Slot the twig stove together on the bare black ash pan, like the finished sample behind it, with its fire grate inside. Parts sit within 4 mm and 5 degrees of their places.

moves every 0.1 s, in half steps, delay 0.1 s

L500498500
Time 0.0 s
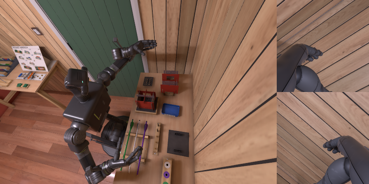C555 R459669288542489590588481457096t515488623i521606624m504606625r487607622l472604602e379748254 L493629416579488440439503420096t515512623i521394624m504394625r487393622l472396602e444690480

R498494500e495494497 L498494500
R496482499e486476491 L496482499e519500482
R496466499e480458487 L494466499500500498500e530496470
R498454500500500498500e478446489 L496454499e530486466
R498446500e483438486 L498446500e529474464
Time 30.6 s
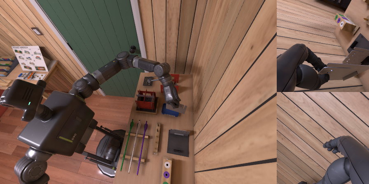C555 R446634236548489587585481451096t515488623i521606624m504606625r487607622l472604602e351704202 L524677339550585482520510598000t515462624i523451625m506446625r490457556l478459551e449650419

L495516377
L494520379498498500500
L496530385498496500500
L496538387e533504423
L495552397
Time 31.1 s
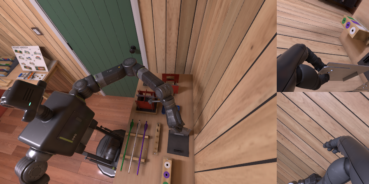C555 R446634235548489587585481451096t515488623i521606624m504606625r487607622l472604602e352705201 L524683307550584482517511598000t515462624i523451625m506446625r490457556l478459551e461651401

L495568415498498498500
L496586449
L498588480
L498582500500500500500
L500560504e496524496
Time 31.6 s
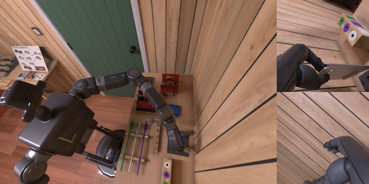C555 R446634235548489587585481451096t515488623i521606624m504606625r487607622l472604602e351705202 L524702288551584482516511598000t515462624i523451625m506446625r490457556l478459551e465659387

L500530504
L498508502
Li500501499m500504498
hold
hold
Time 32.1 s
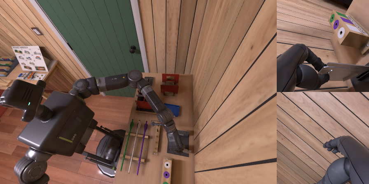C555 R446634235548489587585481451096t515488623i521606624m504606625r487607622l472604602e351704202 L524711288551584482516511598000t515462624i523451625m506446625r490457556l478459551e465662386

hold
L500496504
L497496506
hold
L498496502
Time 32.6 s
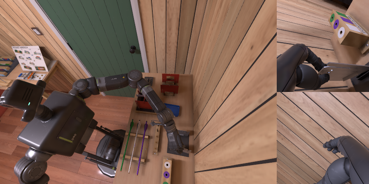C555 R446634235548489587585481451096t515488623i521606624m504606625r487607622l472604602e351704202 L524711289551584482516511598000t515462624i524451625m506446625r490457556l478459551e465662386

hold
hold
L496500502500490498500
L496502502500480496500
L494502499498478496500
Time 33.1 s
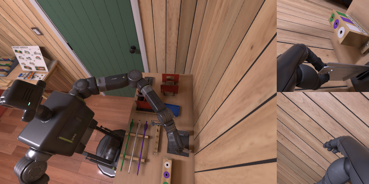C555 R446634235548489587585481451096t515488623i521606624m504606625r487607622l472604602e351704202 L524711289551584483514511598000t515462624i524451625m506446625r490457556l478459551e465661387

L494504499498480496500
L496504500498488496500
L498506502
L496512502498500496500
L494520503498500496500
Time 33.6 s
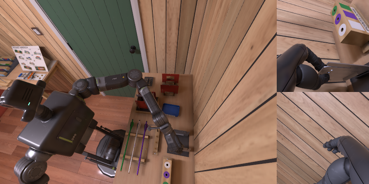C555 R446634235548489587585481451096t515488623i521606624m504606625r487607622l472604602e351704202 L523713289556582490501512599000t515462624i524451625m506446625r490457556l478459551e465661387

L492518503498500496500
L494512503
L490506505
L488502505
L494502503500500502500
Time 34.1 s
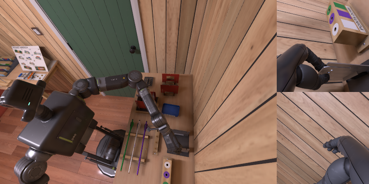C555 R446634235548489587585481451096t515488623i521606624m504606625r487607622l472604602e351704202 L522717289558581489501513599000t515462624i524451625m506446625r490457556l478459551e464665388

L502504502499500506500
L508504501501500510500
L510504499501500510500
L506500499501500506500e505488488
Le502490496
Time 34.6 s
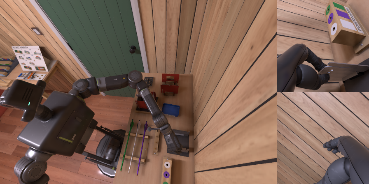C555 R446634235548489587585481451096t515488623i521606624m504606625r487607622l472604602e351704202 L523719289553584489500513599000t515462624i524451625m506446625r490457556l478459551e465664386

hold
hold
L500496502t503491497i500501500
Lt501497499i500500501m500501499
Lt500501500m500499500
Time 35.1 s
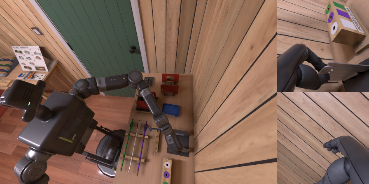C555 R446634235548489587585481451096t515488623i521606624m504606625r487607622l472604602e351704202 L523719289552585490500512599000t515462624i524450626m506446625r490457556l478459551e465663386

L498494502t500501500i500499500m500499500
L498492502t500502500i500498500m500498500
L498490502t500502500i500496501m500497500
L498468504t500505499i500491501m500494500r500501501l500501501
L499442510t500511499i500479499m500489500r500501502l501503503
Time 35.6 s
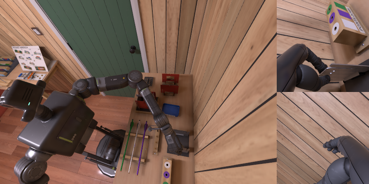C555 R446634235548489587585481451096t515488623i521606624m504606625r487607622l472604602e351704202 L523718289552585490500512599004t515466625i523451625m506443625r490457556l478459551e465662386

L499424536500502504500t500509500i500482501r500502506l500502505
L500422568501504506500t500505500i500490498r500501504
L501434598501506506500i501497499r500501507l500500502
L502450615501508508500t500499500r500501505l500499503
L501466623501508510500m500500501r500501503e463488581
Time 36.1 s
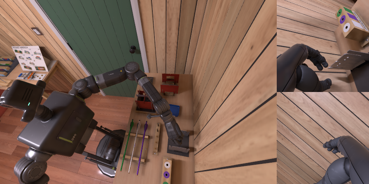C555 R446634235548489587585481451096t515488623i521606624m504606625r487607622l472604602e351704202 L523700304549586489503511599026t515474624i524433625m506433625r490459563l478461556e462655397

L501476627503508510500r500500502l500499503
L501484625503508510500
L503490625503508510500l501500501
L503494627501508510500l501501501
L501500627501508510500e460498549
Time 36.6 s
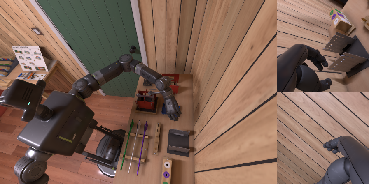C555 R446634235548489587585481451096t515488623i521606624m504606625r487607622l472604602e351704202 L523695336541590487509510599026t515474624i524433625m506433626r490460566l478460559e452654416

L501504627503508508500e464494541
L503504625503508508500
L503508625503508510500
L501512623503506510500
L501516625503506510500
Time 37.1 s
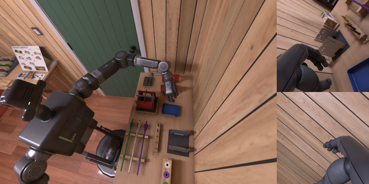C555 R446633236548489587585481451096t515488623i521606624m504606625r487607622l472604602e351704202 L523697369533593485516510598026t515474624i524433625m506433626r490460566l479461560e443654425

L502520619503508508500
L502528617503508508500
L503536607503506508500e522504480
L503540583503504506500
L501540554504504504500
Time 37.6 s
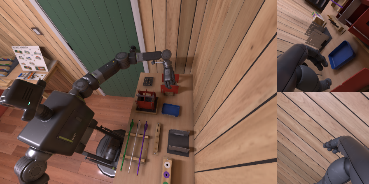C555 R446633236548489587585481451096t515488623i521606624m504606625r487607622l472604602e351704202 L523705399525596484521511597026t515474624i524433625m506433626r490460566l479461560e444655425

L498530524
hold
hold
hold
hold
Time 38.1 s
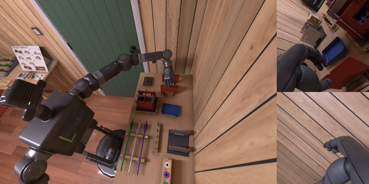C555 R446633236548489587585481451096t515488623i521606624m504606625r487607622l472604602e351704202 L523710404523596485522510597026t515474624i524433625m506433626r490460566l479461560e447657422

L500498500
L500504498t500495500i500504500m500506500
L499514494
L499524494i500504500m500506499
L498532496t500496500i500504500m500506499
L500530498t500496500i500504500m500505500
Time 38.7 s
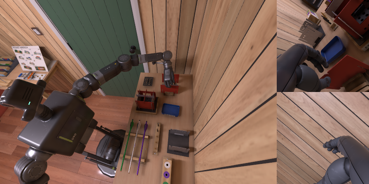C555 R446633236548489587585481451096t515488623i521606624m504606625r487607622l472604602e351704202 L523713404523596485522509597016t515469624i524437625m506439625r490460566l479461560e447658421

L500522500t500496500i500504500m500504500
L498512498t500496500i500505500m500505500
Lt500496500i500505500m500505500
Lt500496500i500505500m500505500
Lt500496500i500505500
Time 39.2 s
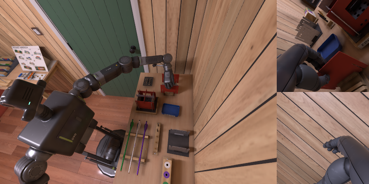C555 R446634236548489587585481451096t515488623i521606624m504606625r487607622l472604602e351704202 L523718404523596485522510597003t515463624i524444625m506447625r490460566l479461560e448661420

Lt500499500m500501500
Lt501492497i499503499m499504498r500500499l500500499
Lt502483493i498506497m499509495r500500497l500500497
Lt502477490i497508495m499511493
Lt502479491m499511493r500500497l501500497
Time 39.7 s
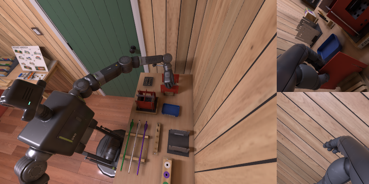C555 R446633236548489587585481451096t515488623i521606624m504606625r487607622l472604602e351704202 L523718404523596485522509597000t515461624i524448625m506448626r490460565l479461559e448661420

Li498509496m498512493r500500497l501499498
L498488498m498512494r500500497l501499498
L498478498r500500497l500500498
L500464498
L498454498r500500497l500500498
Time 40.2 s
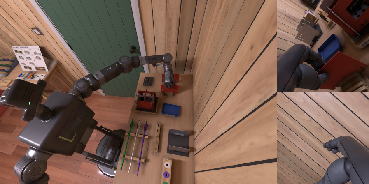C555 R446633236548489587585481451096t515488623i521606624m504606625r487607622l472604602e351704202 L523717404523596485522509597000t515460624i524448624m506448625r490460561l479460555e447660420

L498458498
L496474500
Lr499499498l500499498
hold
hold
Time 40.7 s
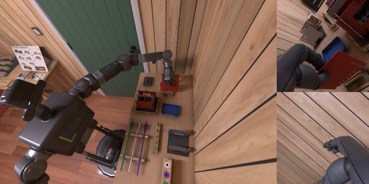C555 R446634236548489587585481451096t515488623i521606624m504606625r487607622l472604602e351704202 L523710404523596485522509597000t515460624i524448625m507449625r490460558l479460552e447658422

Lr500498499l500499499
L498496498
L499496494
hold
hold
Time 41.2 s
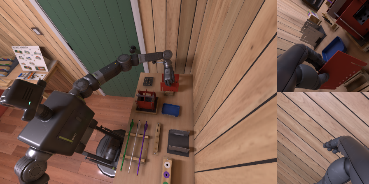C555 R446633236548489587585481451096t515488623i521606624m504606625r487607622l472604602e351704202 L523710404523596485522510597000t515460624i524448625m507449625r490457556l478458550e447658422

hold
L498474482500494500500t501481493i498507498m498511494
L501452462500484500500t500484494i498505498m498510495
L506438432500470500500t500486495m499509495e471474534
L508438406500460498500t500488496i499505498m500508496e467472533
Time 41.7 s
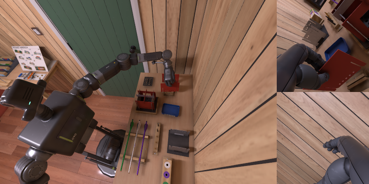C555 R446633236548489587585481451096t515488623i521606624m504606625r487607622l472604602e351704202 L524706400524596487517509598000t515460624i524447625m505449625r490457556l478458550e444656424

L508442388500454498500t500489496m500507496
L510448380500450498500t500489496i499504498
L513454379500448500500t500490496
L513456377498446498500m500506497
L513462377498446498500t499491497
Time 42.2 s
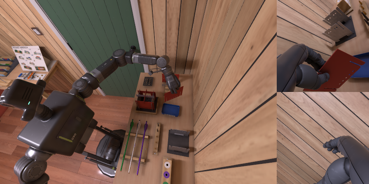C555 R446633236548489587585481451096t515488623i521606624m504606625r487607622l472604602e351704202 L527693373527596498476508597000t515461624i523447625m506449625r490457556l478458550e441651428

L513464373498446498500i500504499e546474452
L515466375500448498500e556468437
L515468375500446498500
L515474375500446498500i499503499
L515474373500444498500
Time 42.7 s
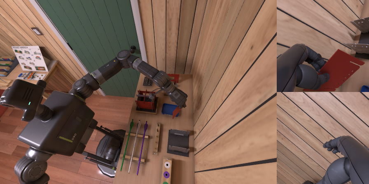C555 R446634236548489587585481451096t515488623i521606624m504606625r487607622l472604602e351705201 L531685342525596511435509575000t515461624i524447625m506449625r490457556l478458550e453645414

L515480373500444498500
L515486377502444498500
L514496385502448498500e534486344
L511506397500454498500e519490351
L506520428500466498500
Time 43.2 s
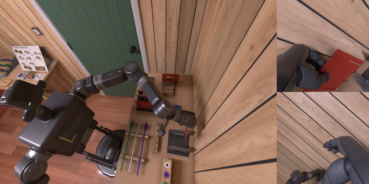C555 R446634235548489587585481451096t515488623i521606624m504606625r487607622l472604602e351705201 L536682311518596522407509537000t515461624i524447625m506449625r490457556l478458550e467640379

L503532462500480498500
L501524490
L500508502
L500496504500500500500
hold
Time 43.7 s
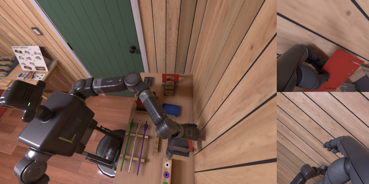C555 R446634235548489587585481451096t515488623i521606624m504606625r487607622l472604602e351704202 L537687300515596524403510521000t515461624i524447625m506449625r490457556l478458550e468642364

hold
L498496502
hold
L497496506500504500500
L497496506500512500500
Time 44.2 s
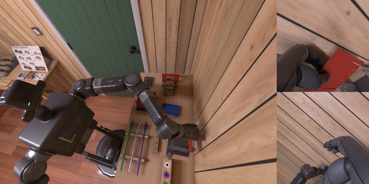C555 R446634235548489587585481451096t515488623i521606624m504606625r487607622l472604602e351704202 L537687300515596525403510521000t515461624i524447625m506449625r490457556l478458550e468642364

L497496506500518500500
L497496506498520500500t498491497
L497498506498516500500
L497502506
L498508502
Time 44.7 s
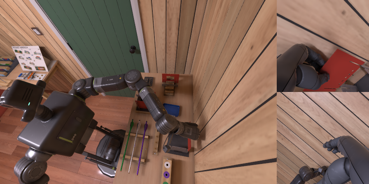C555 R446634235548489587585481451096t515488623i521606624m504606625r487607622l472604602e351704202 L537687301518596522406510534000t515461624i524447625m506449625r490457556l478458550e468643369

L498514502
L498524502
L500534502500500502500
L502542502
L502546502500500502500e501520494
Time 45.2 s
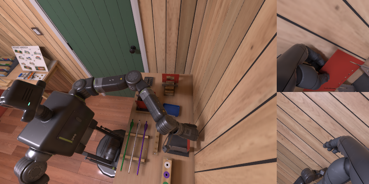C555 R446634235548489587585481451096t515488623i521606624m504606625r487607622l472604602e351704202 L537693301518596522407509535000t515461624i524447625m506449625r490457556l478458550e468646369

L500546502e501516494
L500538502
L498530502
L498526502
L498528502
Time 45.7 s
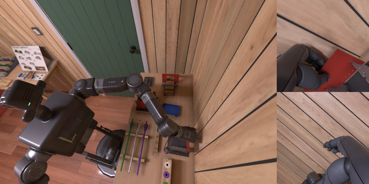C555 R446634235548489587585481451096t515488623i521606624m504606625r487607622l472604602e351704202 L538705301516596522406508534000t515461624i524447625m506449625r490457556l478458550e468651368

L498532502
L500534502
L500536502
L498536502
L498530502
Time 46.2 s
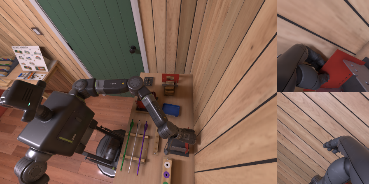C555 R446634235548489587585481451096t515488623i521606624m504606625r487607622l472604602e351704202 L538714301516596522406508534000t515461624i523447625m506449625r490457556l478458550e468656367

L498522504
L500512504500500500500
hold
L498498502
hold
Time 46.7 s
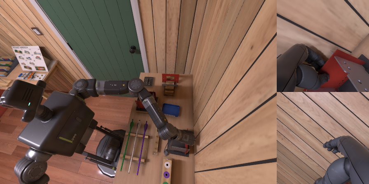C555 R446634235548489587585481451096t515488623i521606624m504606625r487607622l472604602e351704202 L538720301516596522407508535000t515461624i523447625m506449625r490457556l478458550e468659366

hold
Lt499496498i500501499m500503498
Lt501500500i500500501m500501500
L498496502t500501500i500499500m500499500
Lt500501500i500498500m500498500
L500496502t499502500i500497500m500497500
L500490502t500503500i500497500m500497500
L498466502t500508500i500492500m500489500r500500503l500501503e502478504
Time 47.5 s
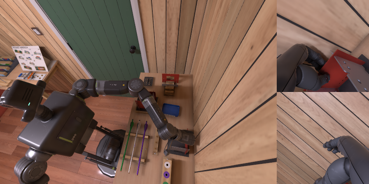C555 R446634235548489587585481451096t515488623i521606624m504606625r487607622l472604602e351704202 L538719301516596522406508535003t515463624i524445625m507447626r490457556l478458550e468659366

L498440504t500510500i500489500m500487500r500501504e503464508
L495420516t500507500r500502507l501502506
L487418535t500504500l500501503
L474426566r500500503
L462442595500498502500r500500502l500500502
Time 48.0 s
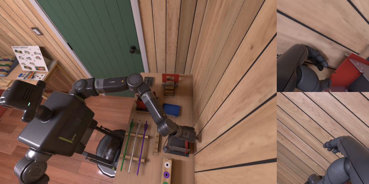C555 R446634235548489587585481451096t515488623i521606624m504606625r487607622l472604602e351704202 L537705304517596522407508535025t515473624i524433626m507433626r490459563l478460556e468651372

L456462613498496502500r500500502e478478615
L454474616498496502500e468482616
L452484618498496502500r500500502l501500502e458488615
L452490616
L454496616500496500500
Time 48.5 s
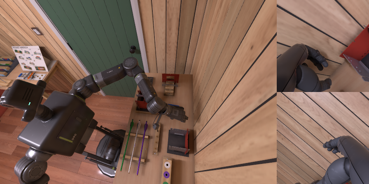C555 R446633235548489587585481451096t515488623i521606624m504606625r487607622l472604602e351704202 L526695331516596521406509532026t515474624i524433626m507433626r490459565l478460558e461645401

L451500620l500501501
L452502618500496502500
L452504618498496502500
L454508616
L454510616500496502500
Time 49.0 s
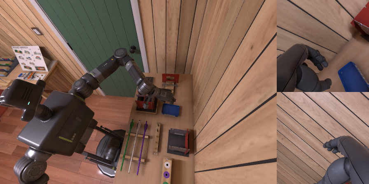C555 R446634236548489587585481451096t515488623i521606624m504606625r487607622l472604602e351704202 L513695361516597520405509529026t515474624i524433626m507433626r490459566l479461560e442647427

L452514614500496502500
L452514614
L454516612498498500500
L454520614498496500500e388506540
L454524612e391508533
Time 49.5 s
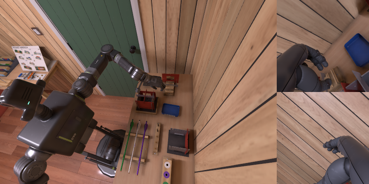C555 R446633236548489587585481451096t515488623i521606624m504606625r487607622l472604602e351704202 L500699391515597520404509527026t515474624i524433626m507433626r490459566l479461560e414648444

L456528613500496500500e398508521
L458530611498496500500e402500514
L457536607e413496506
L459542605500496502500e421494503
L459550603500496500500e438492499
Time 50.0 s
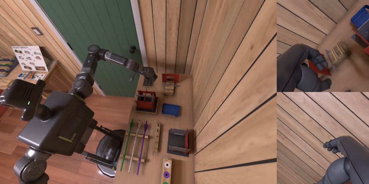C555 R445633236548489587585480451096t515488623i521606624m504606625r487607622l472604602e351704202 L488707420515597519403510524026t515474624i524433626m507433626r490459566l479461560e388649449

L464566591e456496498
L471574574500498500500
L484574543
L495566516
L500538500500500500500
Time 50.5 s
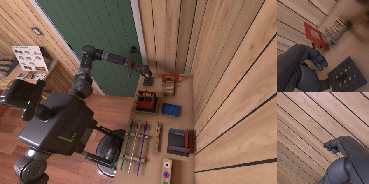C555 R445633236548489587585480451096t515488623i521606624m504606625r487607622l472604602e351704202 L479724441514597518403510522026t515474624i524433626m507433626r490459566l479461560e379648448

L500512496
hold
L500498498
L502500498t500497500i500503500m500504500
L505510494t500495500i500506500m500506500
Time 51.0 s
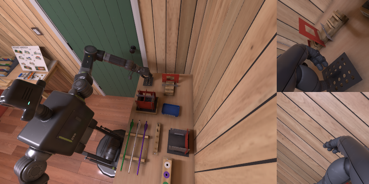C555 R445633236548489587585480451096t515488623i521606624m504606625r487607622l472604602e351704202 L479729442514597518403510522026t515474624i524433626m507433626r490459566l479461560e381649448

L507520493t500495500m500506500
L505530492t500496500i500506500m500506500
L503534494t500496500i500506500m500506500
L500528498t500496500i500506500m500506500
L500516498t500496500i500506500m500506500
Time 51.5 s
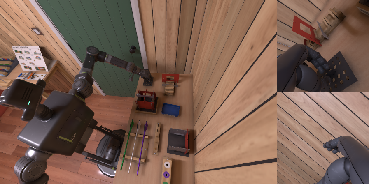C555 R445633236548489587585481451096t515488623i521606624m504606625r487607622l472604602e351704202 L480736441514597518403510522011t515468624i524441626m507442626r490459566l479461560e383652448

L502506498t500495500i500506499m500506499
Lt500495500i500505499m500502499
Lt500495500i500502500
Lt501498499i499502499m499503499
Lt501493497i498505498m499506497r500500498l500499498
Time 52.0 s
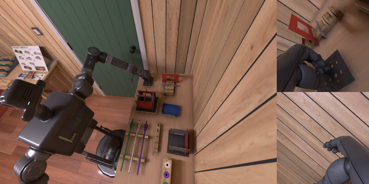C555 R445633236548489587585480451096t515488623i521606624m504606625r487607622l472604602e351704202 L480738441514597518403510522001t514462625i524447626m507446626r490459566l479461560e384653448

Lt502488495i498507497m499509496r500500497l501500497
L500500498t502486495i498507497l501499497
Lr500500497l501499497
Lr500500497
L500498498r500500497l500500498
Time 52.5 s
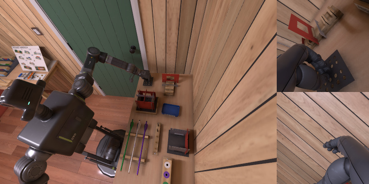C555 R445633236548489587585481451096t515488623i521606624m504606625r487607622l472604602e351704202 L480738441514597518403510522000t514461624i523448625m506448625r490459562l479460556e384653448

L500488498r500500497l500500498
L502474498
L502460498t501489496i499506498m499506497r500499497l500499498e484488503
L502456496t501491497i500504499m499505498l500499498e484488501
L502468496t501490496i499505498r500499498
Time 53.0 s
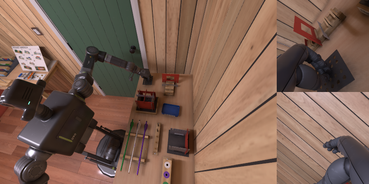C555 R446633236548489587585481451096t515488623i521606624m504606625r487607622l472604602e351704202 L480733441514597518403510522000t515462624i523448625m506448625r490459558l479459553e382651448

Lt501488496i499506498m500506497r499499498l500499499
L500498498t501487495i498507497m500507496l500499499
Lr499499499
Lr500499499
Li499506498
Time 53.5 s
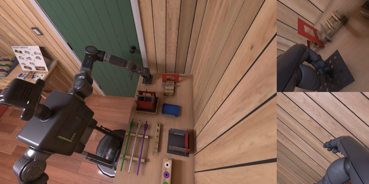C555 R446633236548489587585481451096t515488623i521606624m504606625r487607622l472604602e351704202 L480730441514597518403510522000t514462624i523449625m506449625r490458556l478458551e381650448

L502498498
L504498498
hold
hold
hold
L502466496
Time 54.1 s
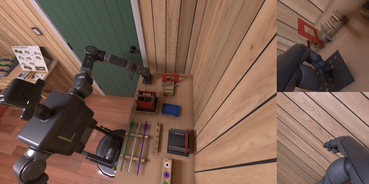C555 R445633236548489587585481451096t515488623i521606624m504606625r487607622l472604602e351704202 L480730441514597518403510522000t514462624i524449625m506449625r490457556l478458551e382650448

L502432496
L500404496e470474497
L503394488e470480497
L513398461498500502500e490492499
L524410430494500501500
